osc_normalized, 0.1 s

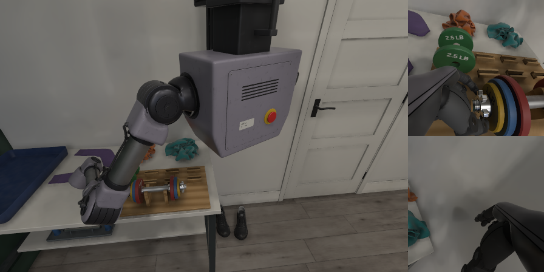R 498 -312 1232, 22 -6 -97, 97 11 21, 96, tips 15 -12 123, 26 105 124, 5 106 125, -16 106 122, -40 102 103. L 351 352 887, -48 -55 -68, -88 30 37, 30, tips 15 -15 124, 23 -78 126, 5 -43 75, -11 -40 66, -27 -38 60. Base. Camera -424 364 1590, 75 -43 -51, -51 -86 -2

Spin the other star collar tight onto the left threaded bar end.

[0.000, 0.000, 0.000, 0.000, 0.000, 0.000, -1.00, 0.000, 0.000, 0.000, 0.000, 0.000, 0.000, 0.000, 0.000, 0.000, 0.000, 0.000, 0.000, 0.000, 0.000, 0.000, 0.000, 0.000, 0.000, 0.000, 0.000, 0.000, 0.39, 0.000, -0.013, 0.000, 0.000, 0.013, 0.000, 0.000, 0.000, 0.000, 0.000, 0.000, 0.000, 0.000, 0.000, 0.000, 0.000, 0.000, 0.000]
